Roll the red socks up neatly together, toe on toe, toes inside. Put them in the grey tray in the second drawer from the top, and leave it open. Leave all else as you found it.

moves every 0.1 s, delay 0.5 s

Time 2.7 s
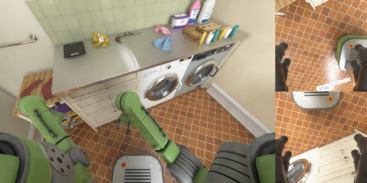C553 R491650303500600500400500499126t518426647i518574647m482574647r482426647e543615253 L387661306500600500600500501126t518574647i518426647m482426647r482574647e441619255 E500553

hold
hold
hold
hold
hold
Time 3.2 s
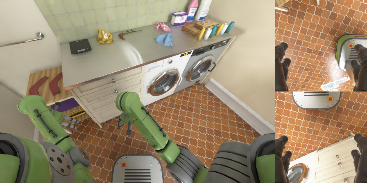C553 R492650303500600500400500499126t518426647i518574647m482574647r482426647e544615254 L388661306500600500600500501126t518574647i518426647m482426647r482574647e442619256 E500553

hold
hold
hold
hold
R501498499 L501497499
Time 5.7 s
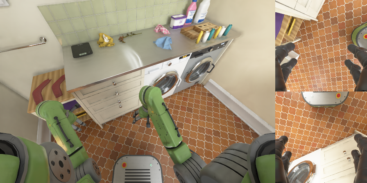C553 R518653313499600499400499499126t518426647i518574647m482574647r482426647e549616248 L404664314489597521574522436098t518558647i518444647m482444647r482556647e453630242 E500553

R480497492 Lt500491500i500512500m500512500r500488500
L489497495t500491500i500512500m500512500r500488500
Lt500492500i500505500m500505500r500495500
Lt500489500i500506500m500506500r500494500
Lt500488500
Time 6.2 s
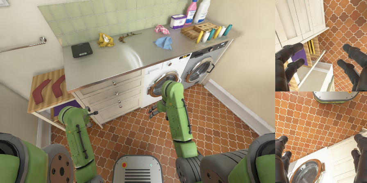C553 R537655321498600499400498499126t518426647i518574647m482574647r482426647e549616249 L415666320482592534530539413072t518548647i518460647m482460647r482540647e456635232 E500553

Lt500496499i500509498m500509498r500491498
Lt500499500i500501500m500501500r500499500
R509501503 L498501506499507502500t500497499i500503499m500503499r500497499
R523502508 L496503517497518506500t500496500i500497501m500497501r500502501
R534504513 L496505525495527509500
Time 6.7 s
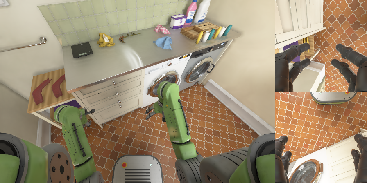C553 R533654319499600499400499499126t518426647i518574647m482574647r482426647e549616248 L413666318483593532541536416044t518532647i518472647m482472647r482529647e456634234 E500553

R537504515 L499506528495529510500
R537504514 L503507528495529510500i500499500m500499500r500501500
R537503513 L506506527496529511500
R537504513 L510507525496530511500
R537504513 L513507523495530510500
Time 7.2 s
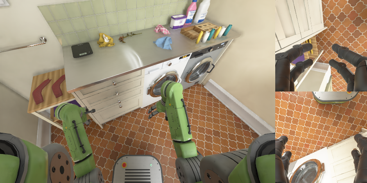C553 R541655322499600499400499499126t518426647i518574647m482574647r482426647e550616250 L412667324484593532519535408037t518527646i518474647m482474647r482526647e453635240 E500553

R537503513 L516507522497529512500
R537503514 L518508520501529514500
R528503510 L520509518505529516500
R514501504 L521508516507528518500
L522508515507527520500
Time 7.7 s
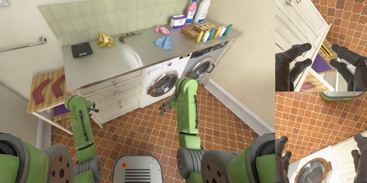C553 R560658330498600499400498499126t518426647i518574647m482574647r482426647e552616257 L415671338483593532464524410038t518527646i518473647m482473647r482527647e450637249 E500553

L522509514507527522500
L523509514506526523500
L524509513505525524500
L525509513505524525500
L525510512504523526500
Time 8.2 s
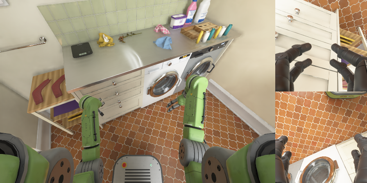C553 R571659334499600499400499499126t518426647i518574647m482574647r482426647e554616262 L425675348476585547421510440038t518527646i518473647m482473647r482527647e451641245 E500553

L525510511504521527500
L525510510504520528500
L525511510503519529500
L525511510502518530500
L525512509502516530500
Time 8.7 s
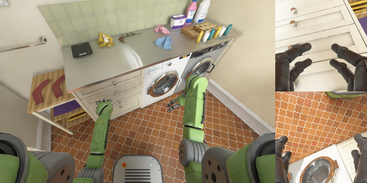C553 R571659334499600499400499499126t518426647i518574647m482574647r482426647e554616262 L437680356467568565406474479038t518527646i518473647m482473647r482527647e451644239 E500553

L525512509501515531500
L525512509501513532500
L525512509501512533500
L524514508501510533500
L523515508500509533500
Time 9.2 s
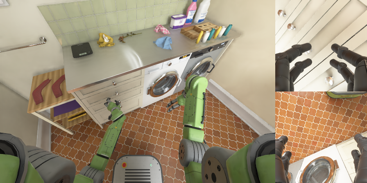C553 R571659334499600499400499499126t518426647i518574647m482574647r482426647e554616262 L450685362460547579429430506038t518527646i518473647m482473647r482527647e450646240 E500553

L518511506500506525500
L509504503500503512500
hold
hold
hold
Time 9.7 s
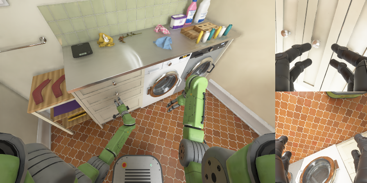C553 R571659334499600499400499499126t518426647i518574647m482574647r482426647e554616262 L462692367456522587481403515038t518527646i518473647m482473647r482527647e455647251 E500553

hold
hold
L499499499
hold
hold
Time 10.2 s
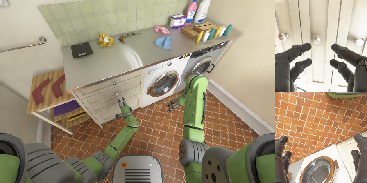C553 R571659334499600499400499499126t518426647i518574647m482574647r482426647e554616262 L464693368457517588492402516038t518527646i518473647m482473647r482527647e457647253 E500553

hold
L492507516498500499500
L485514533495500498500
L480518543493500497500
L481517543493500497500
L481511539
L483503534498500498500
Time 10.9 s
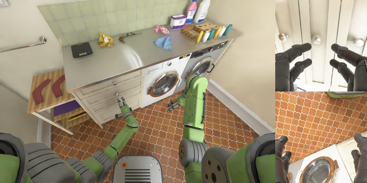C553 R571659334499600499400499499126t518426647i518574647m482574647r482426647e554616262 L463694370457518588492402516038t518527646i518473647m482473647r482527647e457647255 E500553

L487500525
L490499518
L494500509
L498499503
R499499500 Lt500497501i500505500m500505500r500495500
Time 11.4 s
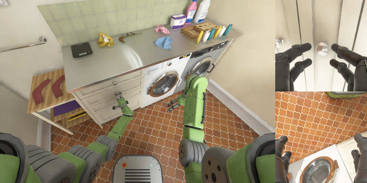C553 R571659334499600499400499499126t518426647i518574647m482574647r482426647e554616261 L454701390457527586488404524038t518527646i518473647m482473647r482527647e461642274 E500553

hold
Lt500497501i500505500m500505500
Lt500496500i500505500m500505500r500495500
Lt500496500i500505500m500505500r500496500
Lt500496500i500505500m500505500r500496500
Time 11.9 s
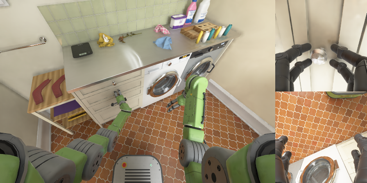C553 R571659334499600499400499499126t518426647i518574647m482574647r482426647e554616262 L451700395457527586488404524035t518525646i518474647m482474647r482525646e461640280 E500553

Lt500497501i500506500m500505500r500495500
Lt500497501i500500499m500505500
Lt500497501i500499500m500501500r500496501
Lt500495500r500495500
Lt500495500r500495500
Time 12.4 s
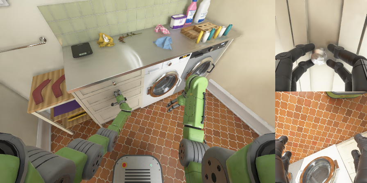C553 R571659334499600499400499499126t518426647i518574647m482574647r482426647e554616262 L451701395457527586488404525021t518518646i518481647m482481647r482518646e461639280 E500553

Lt500495500r500494500
Lt500495500r500495500
Lt500495500r500494500
Lt500498499i500506498m500506498r500495498
Lt500493496i500515495m500515495r500488494
